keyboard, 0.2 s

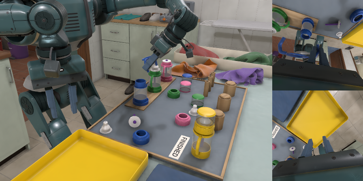R -169 276 470, 0 100 0, -89 0 -46, 34. L 39 289 804, -58 80 14, -37 -10 -92, 12. Base. Camera 1291, 0 43 90, 100 0 0

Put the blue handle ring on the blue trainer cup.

L> a13 f17 w5 i5 q1 j6 x6
